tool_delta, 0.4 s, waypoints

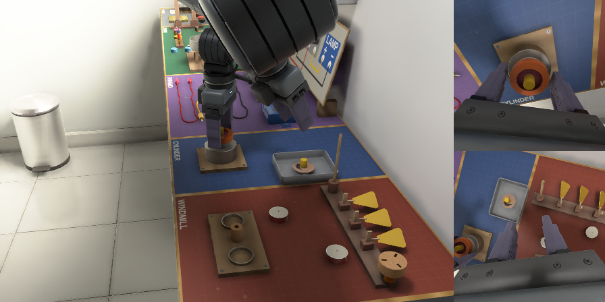R 121 378 797, 41 87 27, 56 0 -83, 42. L -23 499 965, -1 100 0, -32 0 -95, 69. Base. Camera 566, -1 49 87, 100 2 0

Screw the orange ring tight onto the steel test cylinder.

L500500500499501400500 B500500500
